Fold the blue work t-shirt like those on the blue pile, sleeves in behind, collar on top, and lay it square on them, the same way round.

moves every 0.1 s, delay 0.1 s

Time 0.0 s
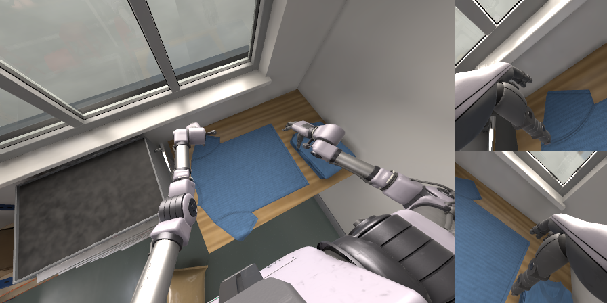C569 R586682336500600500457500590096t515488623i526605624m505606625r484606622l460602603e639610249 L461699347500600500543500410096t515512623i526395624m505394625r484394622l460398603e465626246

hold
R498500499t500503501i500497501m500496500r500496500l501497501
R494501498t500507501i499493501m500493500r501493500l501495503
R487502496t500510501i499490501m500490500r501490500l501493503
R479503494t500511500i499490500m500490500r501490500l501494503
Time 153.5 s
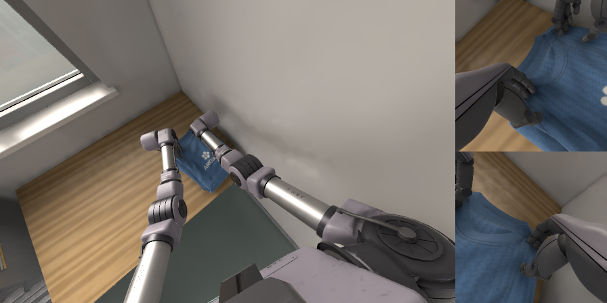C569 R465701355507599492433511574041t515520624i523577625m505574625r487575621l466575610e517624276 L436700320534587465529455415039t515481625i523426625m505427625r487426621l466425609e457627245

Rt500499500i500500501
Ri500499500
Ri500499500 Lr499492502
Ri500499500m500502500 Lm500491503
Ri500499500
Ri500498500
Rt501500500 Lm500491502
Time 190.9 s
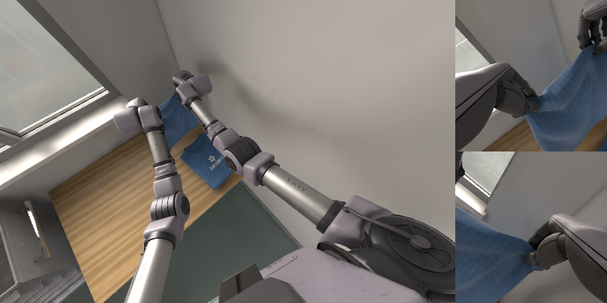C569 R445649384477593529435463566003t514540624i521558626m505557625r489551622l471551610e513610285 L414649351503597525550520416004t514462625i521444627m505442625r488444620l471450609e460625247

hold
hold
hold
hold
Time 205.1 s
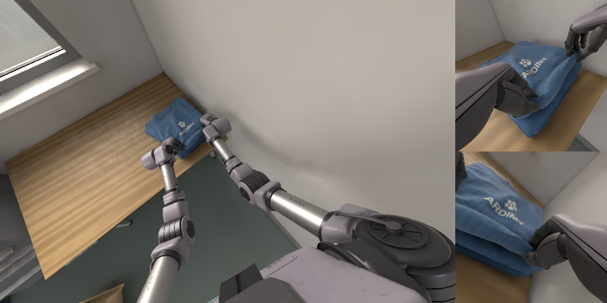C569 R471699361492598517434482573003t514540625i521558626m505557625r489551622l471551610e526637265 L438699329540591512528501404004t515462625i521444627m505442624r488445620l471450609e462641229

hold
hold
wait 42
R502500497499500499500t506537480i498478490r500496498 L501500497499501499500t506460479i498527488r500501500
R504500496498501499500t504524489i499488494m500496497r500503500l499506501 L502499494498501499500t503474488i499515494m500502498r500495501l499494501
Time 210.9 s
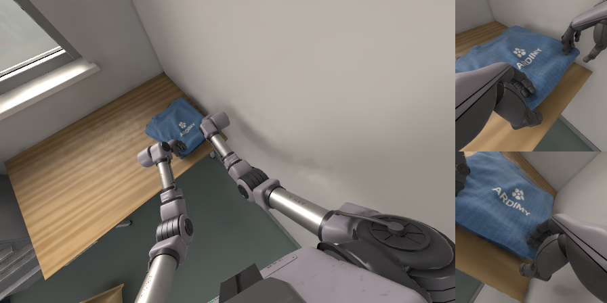C569 R477698355508600498433507574041t515519624i523574625m505575625r487575622l466575609e524635268 L442697322551586494525479405041t515481624i523425625m505425625r486420621l466425610e460640231

R503499497494500495500 L504500496494500496500r500505501
R502499497495500495500 L503500496494500497500r500504500
R500499499496500496500 L502500498495500498500r500504500
R501500499496500497500 L502501499496500498500
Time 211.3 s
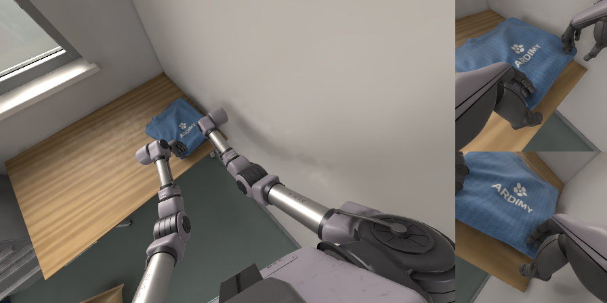C568 R478697354515598490434517573041t515519624i523574625m505575625r487575622l466575609e523632271 L443697320555582487523470408041t515481624i523425625m505426625r487424622l466425610e458638233

L501501499497500498500r500503500
R501499500499500499500 L501500499
R501497499499500499500 L501497498
R501492499 L502493499
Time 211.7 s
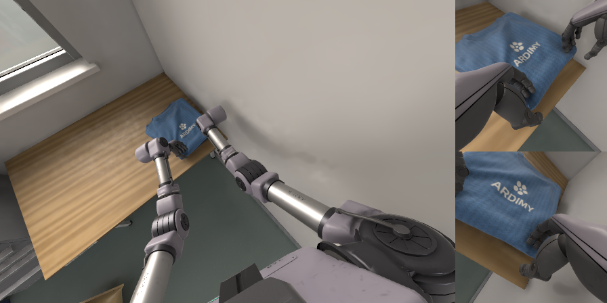C568 R478697354518597486435522573041t515519624i523574625m505575625r487575622l466575609e522630273 L443697320557581484523466409041t515481624i523425625m505426625r487426622l466425610e457637234

R501488499 L502488499
R501485498 L501484499
R501481498 L501481499r500499500
R501478499 L501478499r500498500
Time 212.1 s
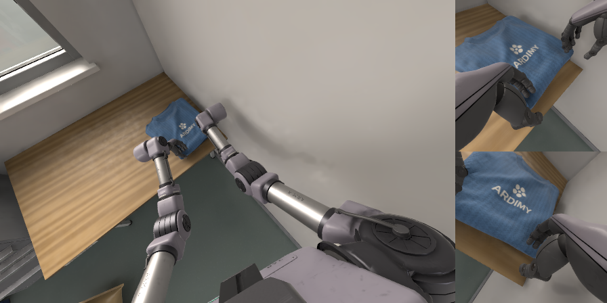C569 R479692353518597486435523573041t515519624i523574625m505575625r487575622l466575609e522631272 L444692319557581484523466409041t515481624i523425625m505426625r487427622l466425610e459638233

R501478499 L501478499
R501480499 L501480499
R501489499 L501488500
hold
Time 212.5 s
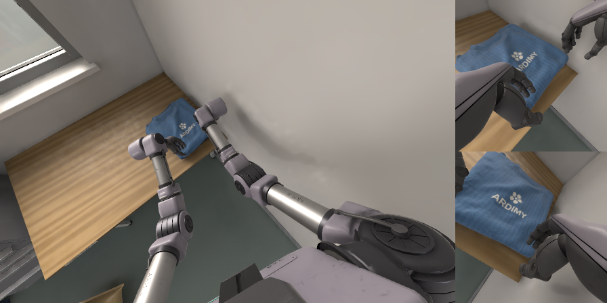C569 R479683353518597486435523573041t515519624i523574625m505575625r487575622l466575609e521631271 L445683319557581484523466409041t515481624i523425625m505426625r487425622l466425610e461638233

R500500500
hold
R500500500
B492497500
B477493500
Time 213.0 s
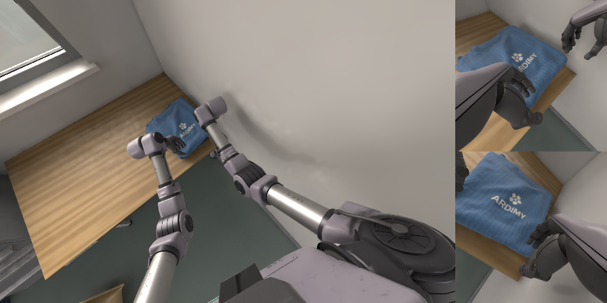C569 R479682353518597486435523573041t515519624i523574625m505575625r487575622l466575609e521631271 L445682319557581484523465409041t515481624i523425625m505426625r487425622l466425610e461638234

B462489500
B453486499
B448484499
B451485500
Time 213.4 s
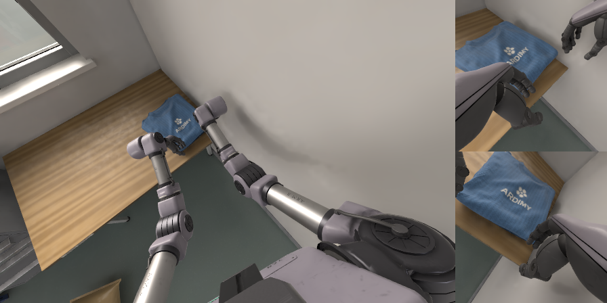C569 R479682352518597485435523572041t515519624i523574625m505575625r487575622l466575609e521631271 L445682319557581483522465409041t515481624i523425625m505426625r487425622l466425610e461638234

B460487500
B473492500
B489497500
hold
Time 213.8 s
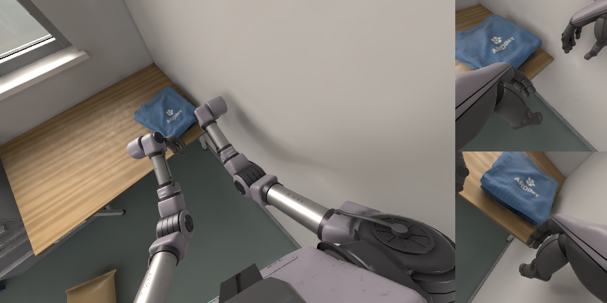C569 R480683352518597485435523572041t515519624i523574625m505575625r487575622l466575609e521631271 L445682319557580484523465409041t515481624i523425625m505426625r487425622l466425610e460638234

hold
hold
hold
hold
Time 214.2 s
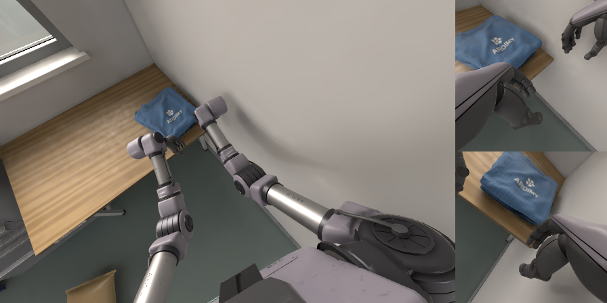C568 R479682353518597486435523573041t515519624i523574625m505575625r487575622l466575609e521631271 L445682319557581484523466409041t515481624i523425625m505426625r487425622l466425610e461638233

hold
hold
hold
Ri501515500m500512500r499514500l500500501
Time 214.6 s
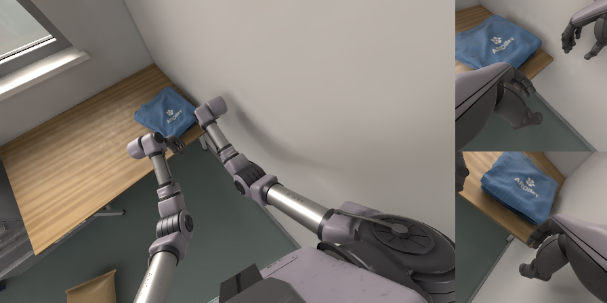C569 R480682353518597486435523573041t515519624i523574625m505575625r487575622l466575609e521631271 L445682319557581484523465409041t515481624i523425625m505426625r487425622l466425610e461638234

Ri501512501m500516502r499516501l497513498
Ri502516499m500516501r499516500
Ri502516498m500516500r499516498l497513497
Ri502516497m500516499r499516497l497513496
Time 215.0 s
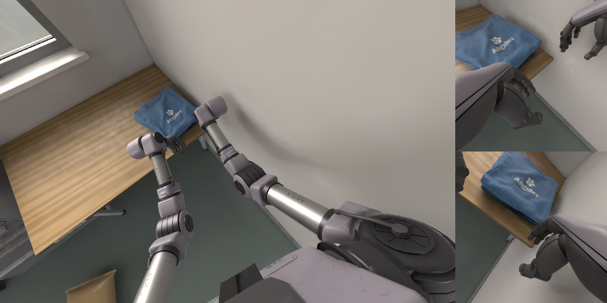C569 R480682353518597486435523573055t515519624i524588626m505590627r485591623l464585608e521631271 L445682319557581484523465409041t515481624i523425625m505426625r487425622l466425610e461638234

Ri501515497m500516498r499516496l497513495
Ri501511497m500516496r499512497l497512494
Ri501508497m500514496r499508498l498509495
Ri501507498m500510498r499506499
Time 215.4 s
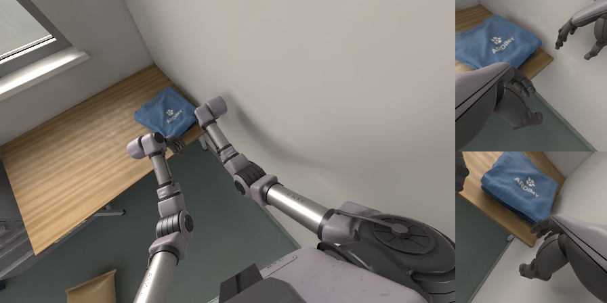C569 R480682353518597486435523573076t515519624i526608622m505610625r483610619l460601602e521631271 L445682319557581484523465409041t515481624i523425625m505426625r487425622l466425610e461638234

Rm500506499r500505499
Ri500504498m500505499r500505499l500502499
Ri500505497r500504499
Rm500502500 Li501492500m500491500r499492500l499493500
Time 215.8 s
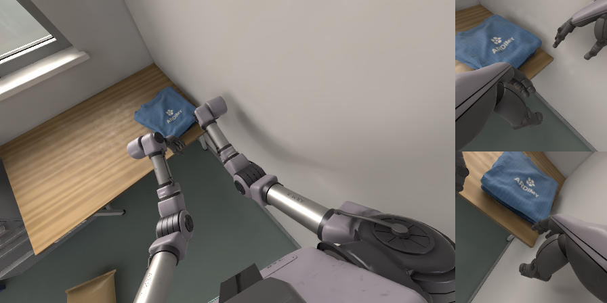C569 R480682353518597486435523573085t515519624i527615620m505621622r483618617l459606599e521631271 L445682319557581484523465409041t515481624i523425625m505426625r487425622l466425610e461638234

Ri500502499l500501500 Li501484500m500485502r499485501l498492500
Ri500501500l500501500 Li501484500m500484502r499484500l497487498
Rl500502499 Li502484498m500484500r499484499l497487497
Rl499503498 Li502484497m500484499r499484498l497487496
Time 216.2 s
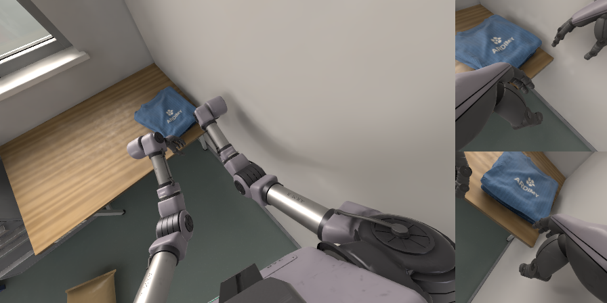C569 R480682353518597486435523573088t515519624i527620617m505623622r483620616l459608599e521631271 L445682319557581484523465409055t515481624i524411625m505412627r486412623l464416609e461638234

Li502484496m500484498r499487498l498491497
Rl500501499 Li501486496m500484497r499490498l498493497
Li501489496m500485496r499493499l499494497
Li501492497m500488497r500495500l499495497
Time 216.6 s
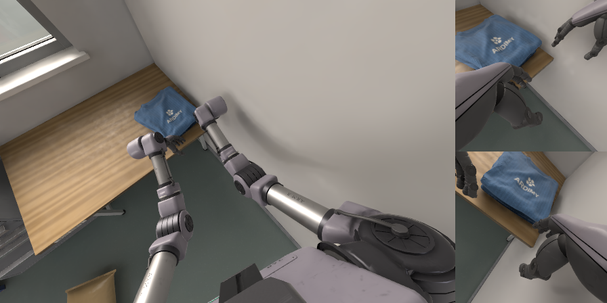C569 R480682353518597486435523573088t515519624i528620617m505623622r483620616l458611597e521631271 L445682319557581484523465409075t515481624i526392621m505391625r484394620l461401605e461638234

Li501495498m500492498r500496500
Li500496499m500494499r500496499
Li500497499
Li500497499
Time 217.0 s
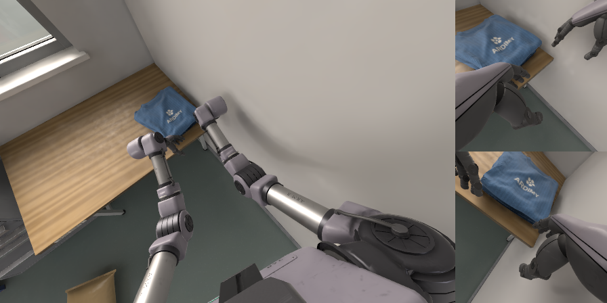C569 R480682353518597486435523573088t515519624i528620617m505623622r483620616l458611597e521631271 L445682319557581484523465409085t515481624i527383618m505378622r483388620l460396602e461638234

Li500496498
R499502500 L500501501i500496498
R497504501501499501500 L500503503502499501500i500497498
R494507502502499503500 L499505507503498502500
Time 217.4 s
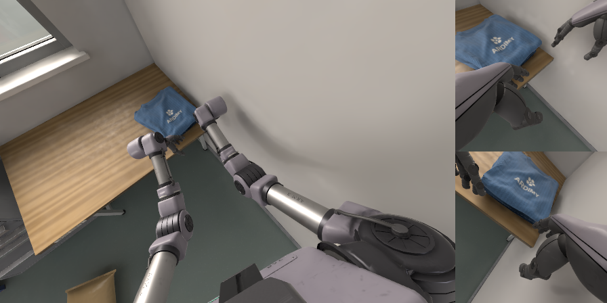C569 R479683353518597486435523572088t515519624i528620617m505623622r483620616l458611597e521631271 L445682319557581484523466409089t515481624i528377616m505376622r483386619l460396602e461638234

R492510503503499504500 L499508509504497503500
R490514504504498504500 L499511511506497504500
R490516504504498505500 L499513510507496504500
R490517504505498505500 L499514509506496504500
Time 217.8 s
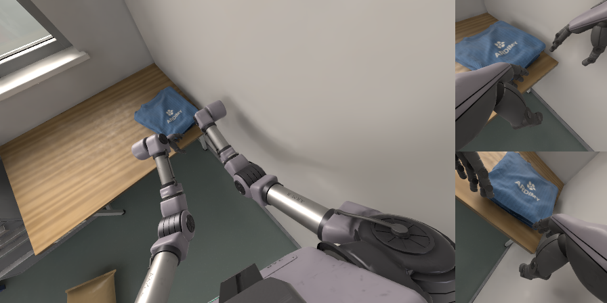C569 R475688354513599491432516572088t515519624i528620617m505623622r483620616l458611597e521631271 L444686324553584492528474408090t515481624i528376615m505376622r483386619l460396602e462638233

R491517505505498505500 L498515508506496504500
R491518505504498505500 L497515507506496504500
R493518505504498505500 L497515506506497503500
R494518505504498505500 L497516505505497503500
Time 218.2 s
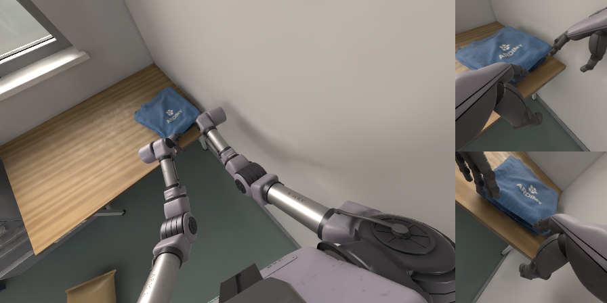C569 R471696357506600497429506570088t515519624i528620617m505623622r483620616l458611597e522631271 L443693328549587503534484408090t515481624i528376615m505376622r483386619l460396602e464639232

R494518505504498504500 L496517504504497503500
R495517504503498503500 L497516503504498502500
R496515503503499503500 L498514503504498502500
R498510503 L498510502503498502500
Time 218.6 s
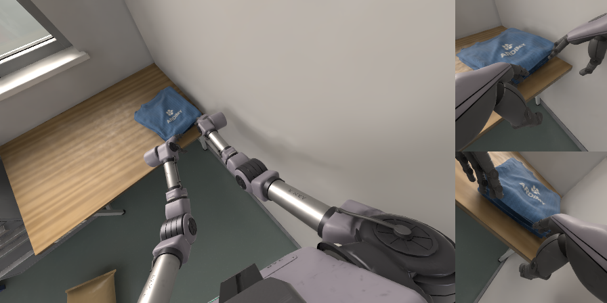C569 R469703359500600502427499568088t515519624i528620617m505623622r483620616l458611597e522629275 L441699330546588510538491408090t515481624i528376615m505376622r483386619l460396602e463640231

R499507501501499501500 L499506501
R499503501
hold
R500500500
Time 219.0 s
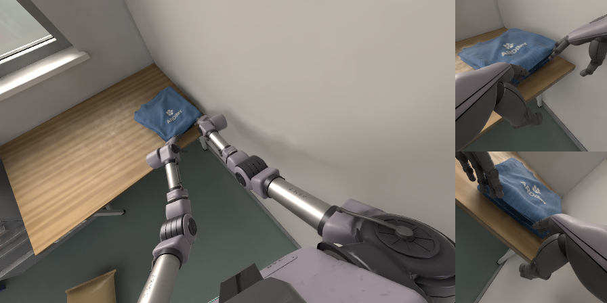C569 R468705359499600504426497568088t515519624i528620617m505623622r483620616l458611597e522628277 L441702330544589512539493408090t515481624i528376615m505376622r483386619l460396602e463640231

hold
hold
B502501500
B504501500
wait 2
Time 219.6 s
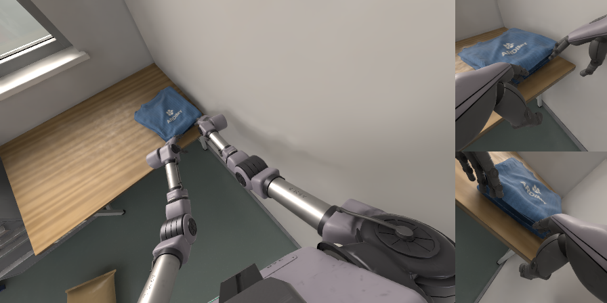C569 R468706359499600504426497568088t515519624i528620617m505623622r483620616l458611597e522628277 L441702330544589512539493408090t515481624i528376615m505376622r483386619l460396602e463640231

B501501500
hold
B502501500
B503502500
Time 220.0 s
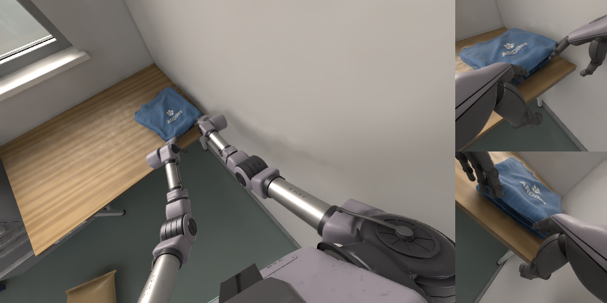C569 R468706359499600504426497568088t515519624i528620617m505623622r483620616l458611597e522628277 L441702330544589512539493408090t515481624i528376615m505376622r483386619l460396602e463640231

B504502500
B504502500
B505502500
B505502500
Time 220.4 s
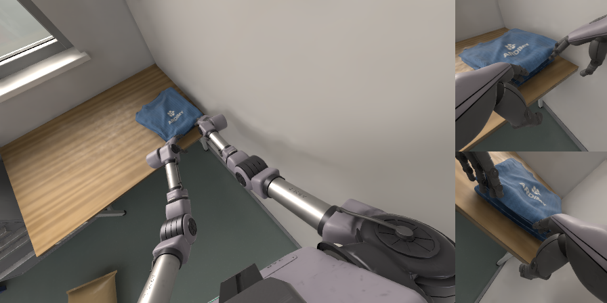C569 R468706359499600504426497568088t515519624i528620617m505623622r483620616l458611597e522628277 L441702330544589512539493408090t515481624i528376615m505376622r483386619l460396602e463640231

B505502500
B504502500
B504502500
B504501500
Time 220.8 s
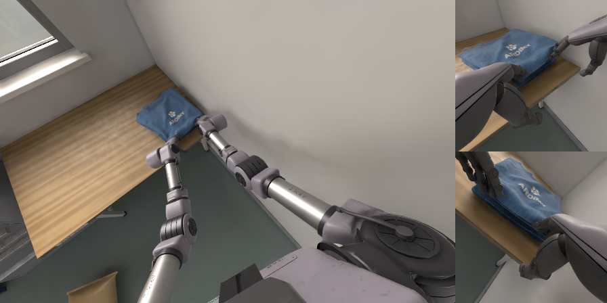C569 R468706359499600504426497568088t515519624i528620617m505623622r483620616l458611597e522628277 L441702330544589512539493408090t515481624i528376615m505376622r483386619l460396602e463640231

B504501500
B503501500
B502501500
B502501500
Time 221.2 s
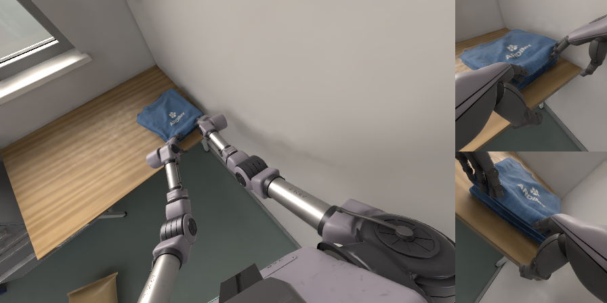C569 R468705359499600504426496568088t515519624i528620617m505623622r483620616l458611597e522628277 L441702330544589512539493408090t515481624i528376615m505376622r483386619l460396602e463640231

Lr500500501
hold
hold
Lr500498499
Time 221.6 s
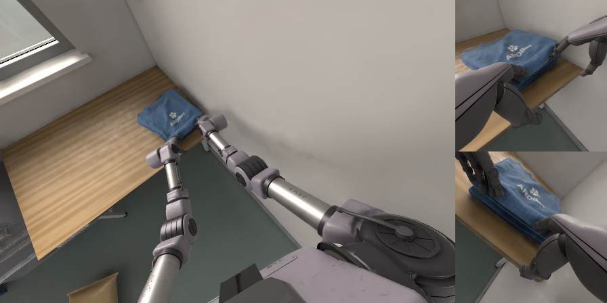C569 R468705359499600504426496568088t515519624i528620617m505623622r483620616l458611597e522628277 L441702330544589512539493408090t515481624i528376615m505376622r483387620l460396602e463640231

Lr500498499
Lr500498498
Lr500498498
L500500500
Lr500500501
Lr500501501
hold
Lr500501501
hold
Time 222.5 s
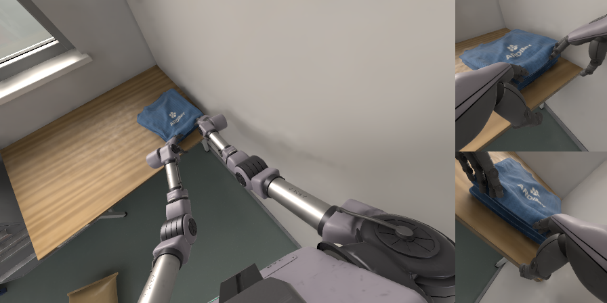C569 R468706359499600504426496568088t515519624i528620617m505623622r483620616l458611597e522628277 L441702330544589512539493408090t515481624i528376615m505376622r483386620l460396602e463640231

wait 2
R502498498499500499500 L502498498499501499500r500500499
R504495495498501498500 L503495495497501499500
R505490493497501497500 L505490494495502498500
R506486493496502496500 L505485494493503497500
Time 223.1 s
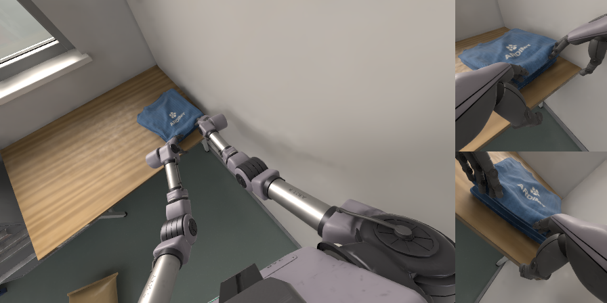C569 R469704358500600502427498568088t515519624i528620617m505623622r483620616l458611597e522629275 L442701329545589510538491408090t515481624i528376615m505376622r483387619l460396602e464640230

R504481497497502496500 L502480497495503498500
R501479500 L499478499497502499500
R500477500499500498500 L499478499498501499500
R500477500 L498477500498501499500
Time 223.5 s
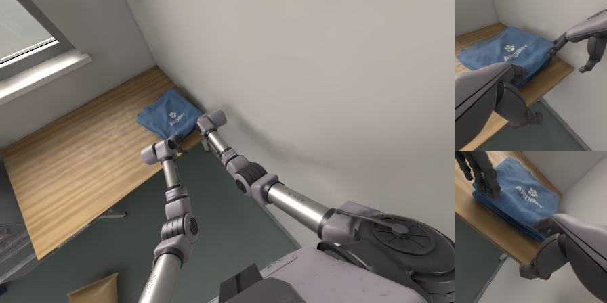C569 R471697357505600499428504570088t515519624i528620617m505623622r483620616l458611597e522632271 L443693327548588502535483408090t515481624i528376615m505376622r483387619l460396602e464640231

R499475500500501499500 L497476500498502499500
R498476500500501499500 L497477500
R498482500499500499500 L497482500498501500500
R499488500499500499500 L498488500
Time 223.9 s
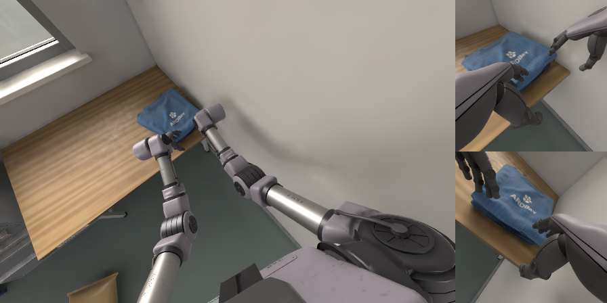C569 R470686356506600498429506570088t515519624i528620617m505623622r483620616l458611597e521632270 L442683327549587499533481408089t515481624i528376615m505376622r483387619l460396602e464639233

R500494501 L499494501
R500498500
hold
hold
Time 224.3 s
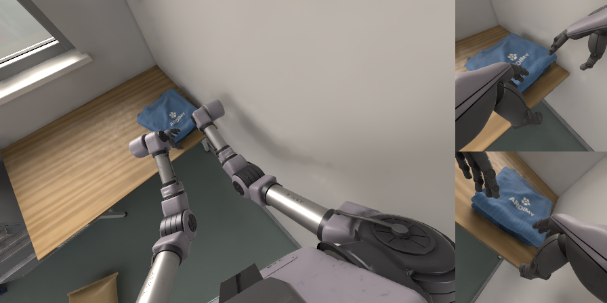C569 R470683356507600497429507570088t515519624i528620617m505623622r483620616l458611597e520631270 L441680327549587497533479408089t515481624i528376615m505376622r483387619l460396602e463638234

hold
B505502500
B515506500
B526511500
B535515500
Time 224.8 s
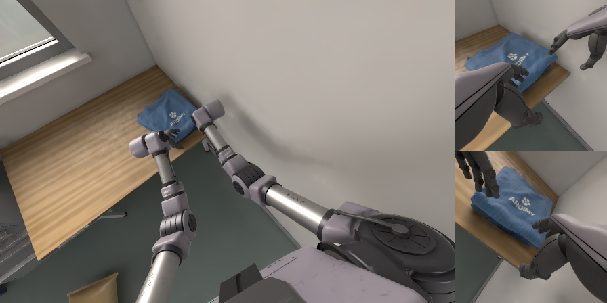C569 R471683356507600497429507570088t515519624i528620617m505623622r483620616l458611597e520631270 L442680326549587497532479408089t515481624i528376615m505376622r483387619l460396602e463638234

B544519500
B551521500
B556523500
B560525500
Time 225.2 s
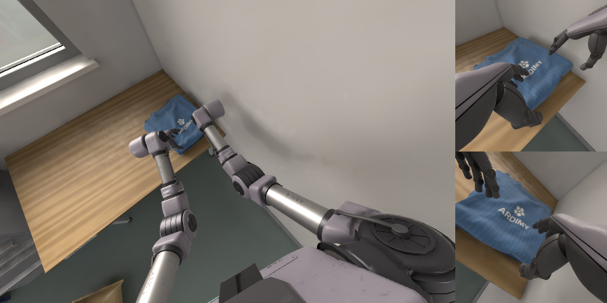C569 R470683356507600497429507570088t515519624i528620617m505623622r483620616l458611597e520631270 L441680327549587498533479408089t515481624i528376615m505376622r483387619l460396602e463638234

B561526501
L500500499 B561526501
B558524500
B556523500
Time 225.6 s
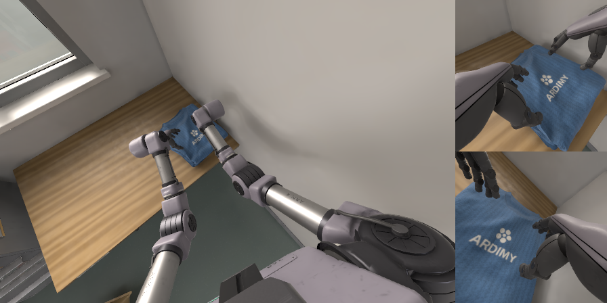C568 R470683357507600497429507570088t515519624i528620617m505623622r483620616l458611597e520631270 L441679327549587498533479408089t515481624i528376615m505376622r483387619l460396602e463638234

B550521500
B542518500
B534514500
B524510500
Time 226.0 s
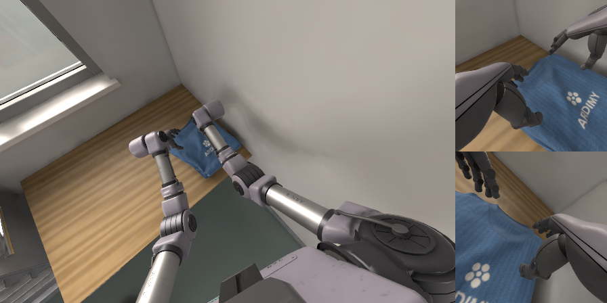C568 R470683357507600497429507570088t515519624i528620617m505623622r483620616l458611597e520631270 L441679327549587498532479408089t515481624i528376615m505376622r483387619l460396602e464638234

B513506500
hold
hold
hold
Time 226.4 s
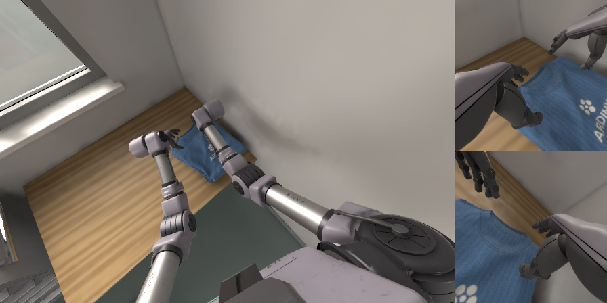C568 R470683357507600497429507570088t515519624i528620617m505623622r483620616l458611597e520631270 L441680327549587497532479408089t515481624i528376615m505376622r483387619l460396602e464638234

hold
hold
hold
L499500498500501500500
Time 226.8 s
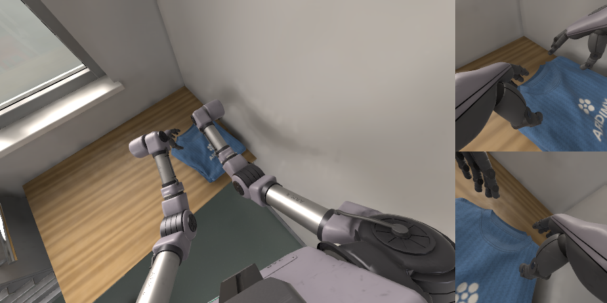C569 R470683357507600497429507570088t515519624i528620617m505623622r483620616l458611597e520631270 L441680327549587497532479408089t515481624i528376615m505376622r483387619l460396602e463638234

L497500496500502501500
L493500492500504501500
L491500488501506501500
L487500484501509502500
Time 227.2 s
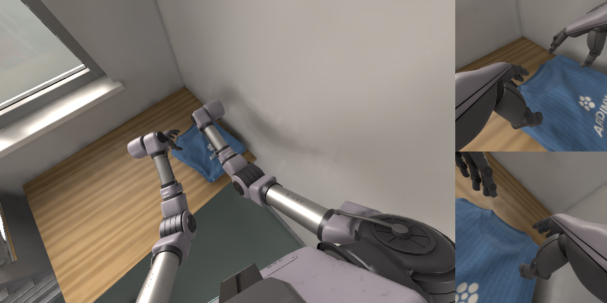C569 R470683357507600497429507570088t515519624i528620617m505623622r483620616l458611597e520631270 L440680325548588496530480407089t515481624i528376615m505376622r483387619l460396602e462638233

L484501481501511503500
L481501479501513503500
L480502477501514504500
L479502477502515504500
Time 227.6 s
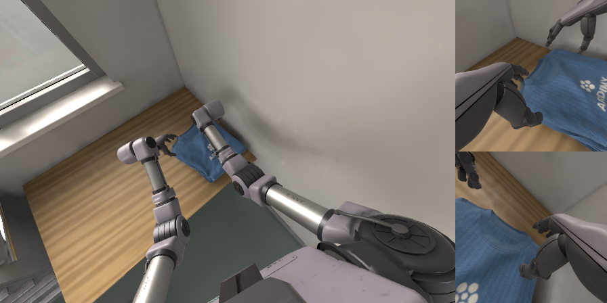C569 R470683357507600497429507570088t515519624i528620617m505623622r483620616l458611597e520631270 L433680317543590490515482403089t515481624i528376615m505376622r483387619l460396602e456641229

L481503478502516504500
L481503480501516504500
L482503482501515504500
L484503485501515503500
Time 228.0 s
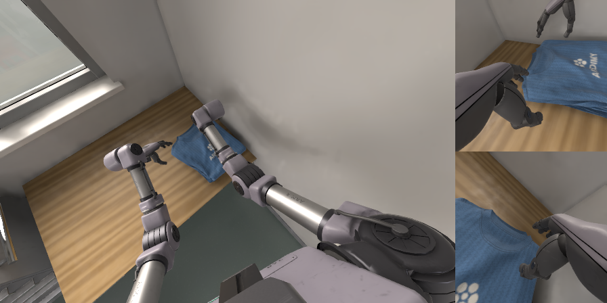C569 R470683356507600497429507570088t515519624i528620617m505623622r483620616l458611597e520631270 L424681307534593484493485401089t515481624i528376615m505376622r483387619l460396602e448642224

L487505486501516504500
L489505488501515504500
L490506489502516504500
L490508491503516503500
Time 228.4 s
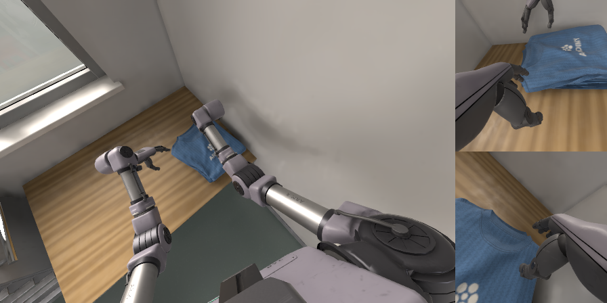C569 R470683357507600497429507570088t515519624i528620617m505623622r483620616l458611597e520631270 L418683300524595479472486405089t515481624i528376615m505376622r483387619l460396602e442642222

L491510493505515502500
L490513494505515502500
L491517495505515502500
L491520497505515501500
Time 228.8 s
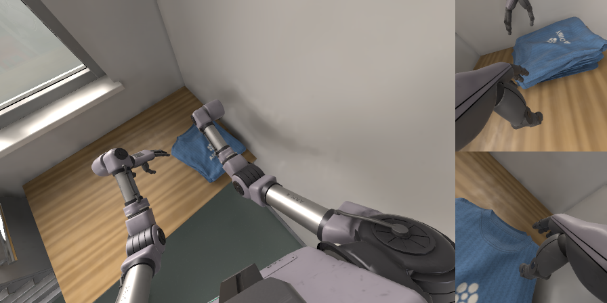C569 R470683356507600497429507570088t515519624i528620617m505623622r483620616l458611597e520631270 L414688297516597480451490414089t515481624i528376615m505376622r483387619l460396602e438641222

L492521497505514501500
L493521499504513502500
L496519500504511502500
L497516502503509501500
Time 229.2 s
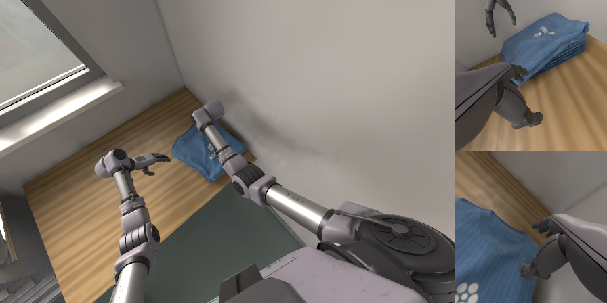C569 R470683356507600497429507570088t515519624i528620617m505623622r483620616l458611597e520631270 L410697296510598484434494425089t515481624i528376615m505376622r483387619l460396602e434638224

L497513501502507501500
L498508501502505501500
L500505501
L500502501501501500500
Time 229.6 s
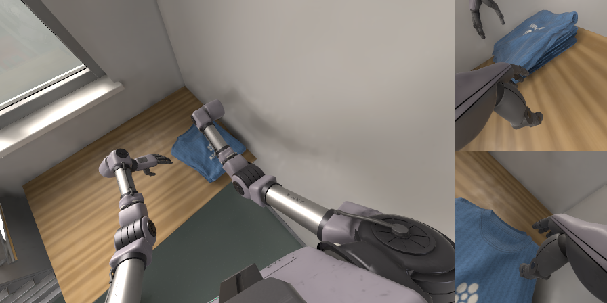C569 R470683357507600497429507570088t515519624i528620617m505623622r483620616l458611597e520631270 L409702297507599487426496433089t515481624i528376615m505376622r483387619l460396602e433634228

hold
hold
hold
hold
hold
